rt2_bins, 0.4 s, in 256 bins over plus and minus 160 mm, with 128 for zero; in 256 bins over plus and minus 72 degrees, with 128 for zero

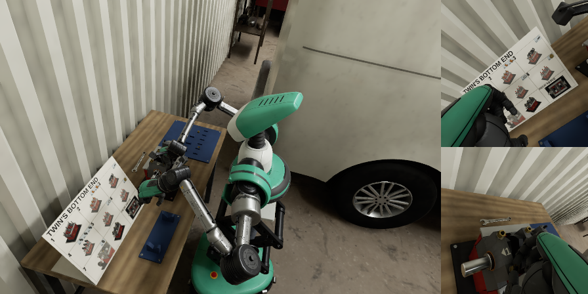R 446 44 176, 0 -1 -100, 66 -75 0, 2, tips 17 35 107, 19 58 108, 7 45 62, -10 43 56, -22 42 51. L 380 340 282, 0 1 -100, -100 1 0, 22, tips 15 -21 124, 15 -72 125, 6 -43 74, -10 -40 66, -21 -39 60. Base. Camera 96 935 1112, 9 -77 -63, -96 -23 14

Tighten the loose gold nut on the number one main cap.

0 128 128 128 128 128 107 255 129 133 124 129 124 124 128 128 128 128 128 128 128 128 128 128 128 128 128 128 128 196 128 128 128 128 128 128 128 128 128 128 128 128 128 128 128 128 128 128
